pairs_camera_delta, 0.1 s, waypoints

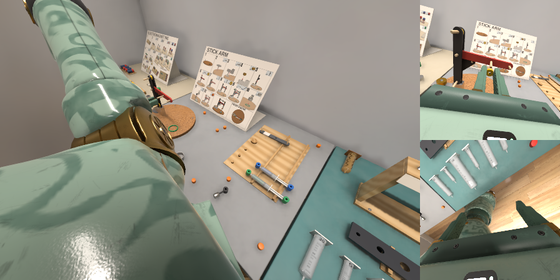R 289 280 9, 0 70 72, 41 65 -64, 110. L -233 -160 577, 70 -51 50, 72 50 -49, 16. Base. Head 66 46. Camera 455, 0 -70 -72

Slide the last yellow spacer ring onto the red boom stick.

R: position x=+1 y=+0 z=+1 rotation rx=+0.1 ry=+0.1 rz=-0.1 | L: position x=+2 y=-4 z=-4 rotation rx=+0.5 ry=-4.5 rz=-5.4 grip=-6 | base forward=+0 left=+0 turn_left=+0.0
